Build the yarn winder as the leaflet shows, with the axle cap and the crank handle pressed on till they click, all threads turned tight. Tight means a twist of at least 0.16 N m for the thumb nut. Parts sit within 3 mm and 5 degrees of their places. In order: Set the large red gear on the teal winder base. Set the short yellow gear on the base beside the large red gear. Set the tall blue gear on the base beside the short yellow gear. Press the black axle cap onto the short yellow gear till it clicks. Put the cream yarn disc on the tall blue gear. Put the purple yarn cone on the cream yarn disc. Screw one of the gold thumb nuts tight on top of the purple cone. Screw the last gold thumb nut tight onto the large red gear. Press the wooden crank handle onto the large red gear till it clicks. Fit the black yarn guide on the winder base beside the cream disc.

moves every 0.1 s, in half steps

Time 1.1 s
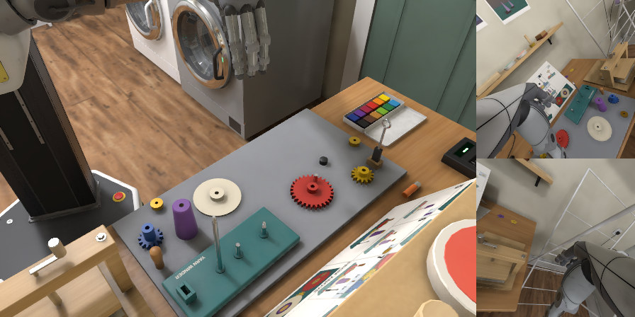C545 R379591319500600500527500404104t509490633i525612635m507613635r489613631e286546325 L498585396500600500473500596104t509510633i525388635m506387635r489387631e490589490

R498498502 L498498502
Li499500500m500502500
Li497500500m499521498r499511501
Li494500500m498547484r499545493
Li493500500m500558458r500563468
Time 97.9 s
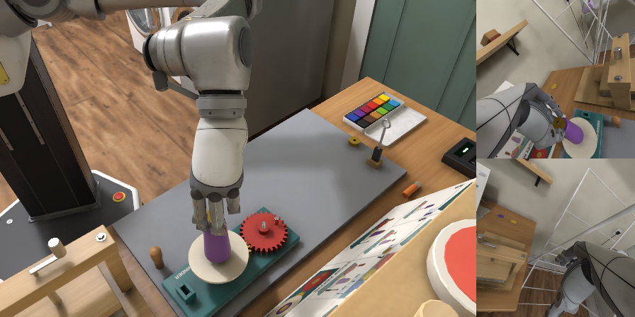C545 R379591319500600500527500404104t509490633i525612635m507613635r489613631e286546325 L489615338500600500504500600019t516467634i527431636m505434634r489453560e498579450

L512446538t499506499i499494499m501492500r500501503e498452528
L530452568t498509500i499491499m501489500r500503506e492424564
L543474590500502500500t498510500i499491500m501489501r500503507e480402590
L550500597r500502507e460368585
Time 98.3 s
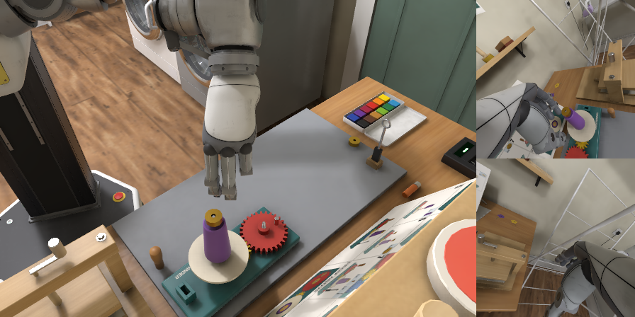C545 R379591319500600500527500404104t509490633i525612635m507613635r489613631e287546325 L495607350500600499505501600037t514475634i526422635m506423634r489456566e495562464

L553516594502502500500m501497501e442344559
L554522588r500500503e440368529
L559526585r500500502
L563530586
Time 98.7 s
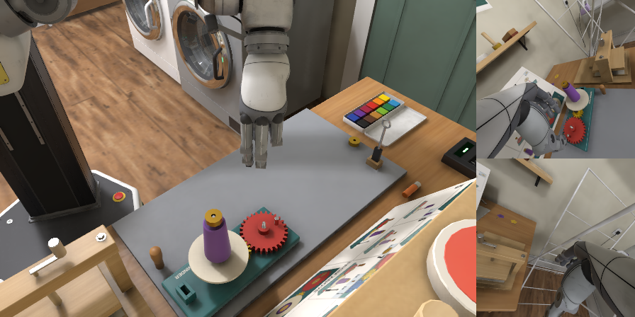C545 R378591319500600500527500404104t509490633i525612635m507613635r489613631e286546325 L507612369501600499505501600043t514479634i526420636m507420635r489457571e483534473

L567536585
L566538581
L565540576
L565540574502502500500
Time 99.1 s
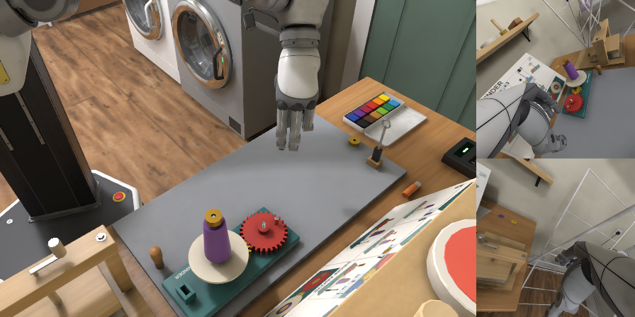C545 R379591319500600500527500404104t509490633i525612635m507613635r489613631e287546325 L522620386500600499505501600043t514479634i526420636m507420635r489457571e481533477

L568542571
L571542567
L573544566
L574546564502502498500
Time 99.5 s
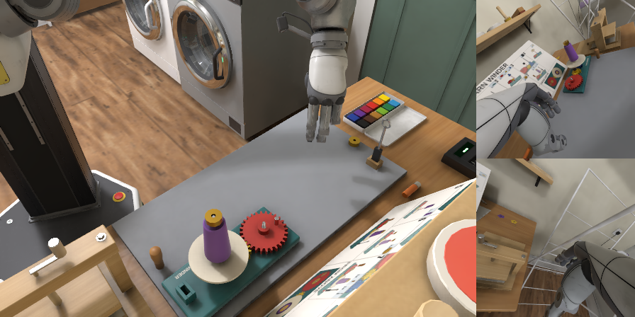C545 R379591319500600500527500404104t509490633i525612635m507613635r489613631e286546325 L537630401500600499506501600043t514479634i526420636m507420635r489457571e485539477

L577546560
L577546557
L578548553
L575550548
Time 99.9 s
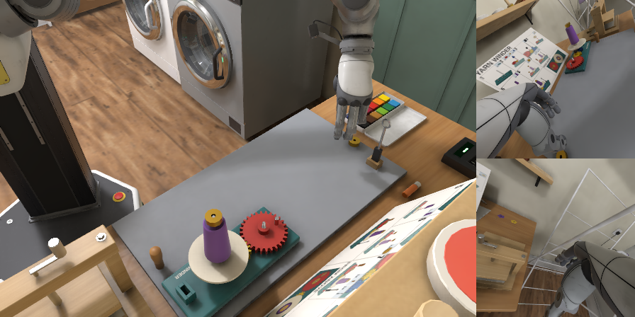C545 R379591319500600500527500404104t509490633i525612635m507613635r489613631e286546325 L555640413500600499507501600043t514479634i526420636m507420635r489457571e491551472

L558546536
L536536523
L516518512
L503504505
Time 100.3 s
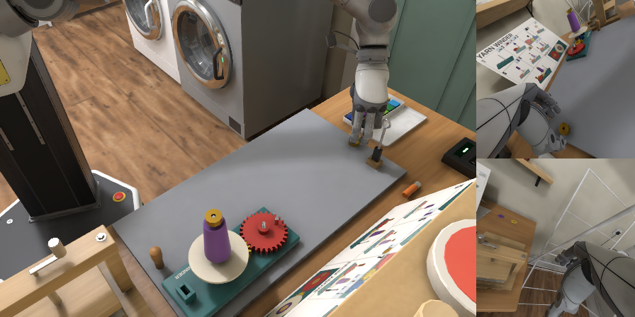C545 R379591319500600500527500404104t509490633i525612635m507613635r489613631e286546325 L564649418500600500507500600043t514479634i526420636m507420635r489457571e495562467

hold
hold
L500520502500502500500t500499501i500503500m500502500
L500540502t501496501i500506500m500505500
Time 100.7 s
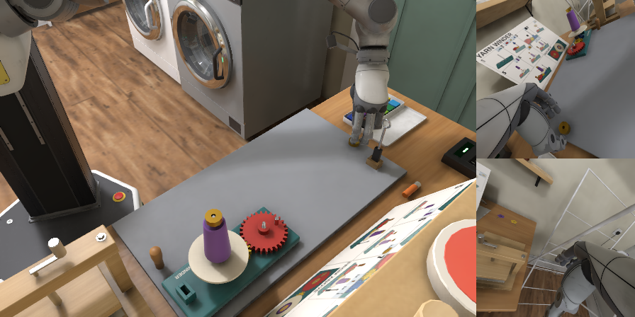C545 R379591319500600500527500404104t509490633i525612635m507613635r489613631e286546325 L564650419500600500507500600042t514479634i526420636m507420635r489457571e495563467

L498538502i500506500m500505500
L498520502t501494500i500506500m500505500
L496506501t501494500i500506500m500505500
Lt501494500i500506500m500505500
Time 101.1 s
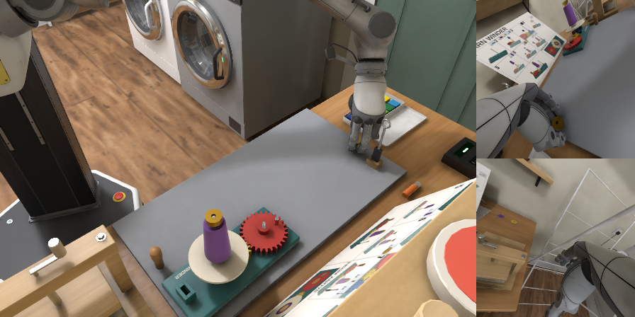C545 R379591319500600500527500404104t509490633i525612635m507613635r489613631e286546325 L564656419500600500508500600030t515473635i526428636m507427635r489457571e496567466

Lt501494500i500506500m500505500
Lt501495500i500506500m500505500
Lt501495500i500507500m500505500
Lt500498499i499503499m500501499
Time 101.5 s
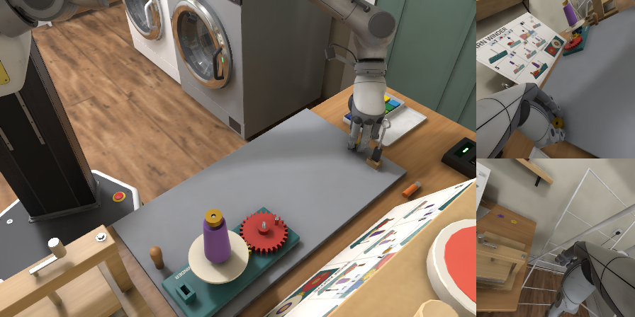C545 R379591319500600500527500404104t509490633i525612635m507613635r489613631e286546325 L564656418500600500508500600020t515468635i526434637m507432636r489457571e496567466

Lt501490497i499505498m500504498r500500499
Lt502483495i498508497m500507497r500500497
Lt502478493i498511496m500509496
Lt502480493r500500497
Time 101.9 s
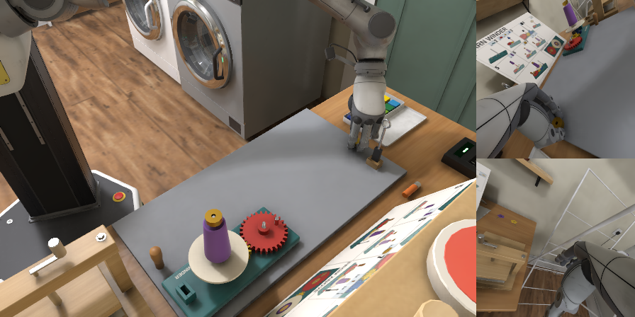C545 R379591319500600500527500404104t509490633i525612635m507613635r489613631e286546325 L564656419500600500508500600017t516466634i526434636m507432635r489457569e496567466

Lt502480494i498512496m499510496r500500497
Lt502480493r500500497e503514505
Lt502480493r500500497e501518513
Lt502480493r500499497e500520516
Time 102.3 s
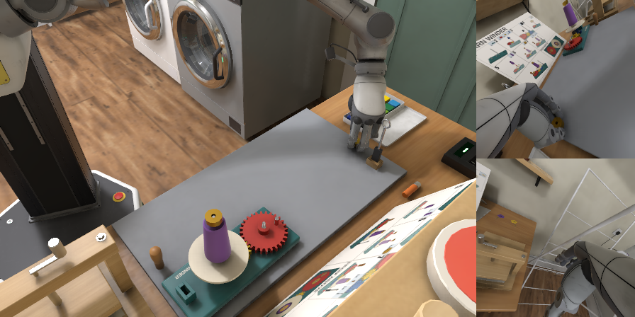C545 R379591319500600500527500404104t509490633i525612635m507613635r489613631e286546325 L564656419500600500508500600016t516466634i526435636m506432635r489457565e496568467

L498498502t502480493r500499497e501522515
Lt501480493r500499497e501524515
Lt501480493e500526516
Lt501480493r500499498e500528518
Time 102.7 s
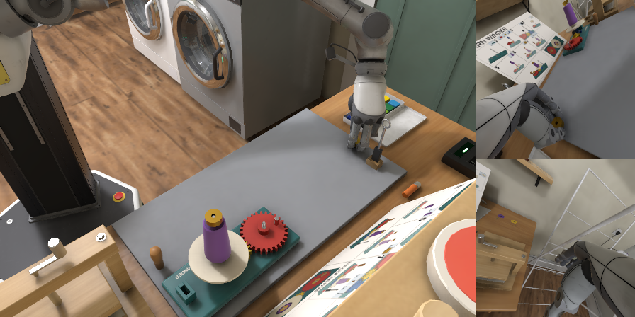C545 R379591319500600500527500404104t509490633i525612635m507613635r489613631e286546325 L564656419500600500508500600016t516466634i526435636m506432635r489455562e495572471

Lt501480493e500530518
Lt501480493r500498499e498532520
Lt501480493e497540522
Lt501480493e498542520
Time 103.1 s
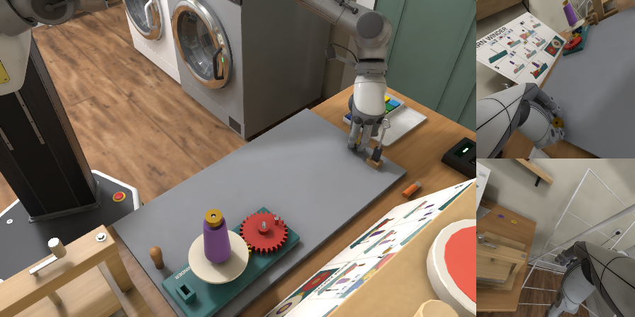C545 R379591319500600500527500404104t509490633i525612635m507613635r489613631e286546325 L564656419500600500508500600016t516466634i526435636m506432635r489454560e495577476

Re504504499 Lt501480494e496546516
Lt501480493e495552515
Lt501480493e495556511
Lt501480493e494562507
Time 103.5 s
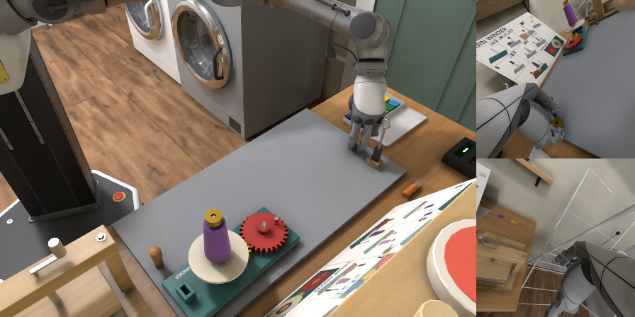C545 R379591319500600500527500404104t509490633i525612635m507613635r489613631e286546325 L564656419500600500508500600016t516466634i526435636m506433635r489453560e493587481

Lt501480493e494566501
Lt501480493e494568492
Lt501480494e493568484
Lt501480494e493568476
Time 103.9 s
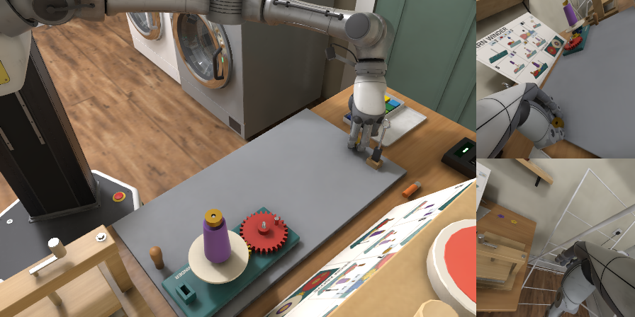C545 R379591319500600500527500404104t509490633i525612635m507613635r489613631e286546325 L564656419500600500508500600016t516466634i526435636m506433635r489453560e491601481

L496496499t501480494e493564468
L492486498500498500500t501480493e490546481
L484468498500490500500t501480493e491518512
L457454499502482498500t501480493e480512551
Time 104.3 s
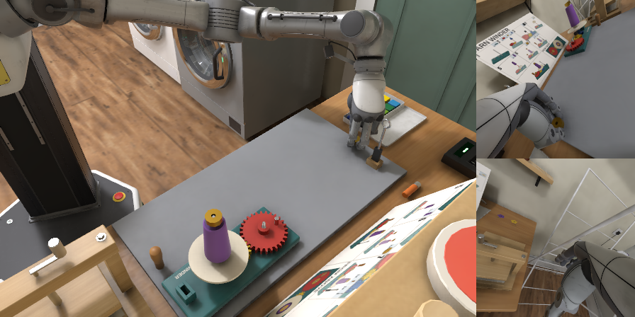C545 R379591319500600500527500404104t509490633i525612635m507613635r489613631e286546325 L563654419500600499504501600016t516466634i526435636m506433635r489453560e489611480

L423450495500476498500t501480493
L403456486498472500500t501480493
L395462476498470502500t500480493
L395470466500472502500t500480493
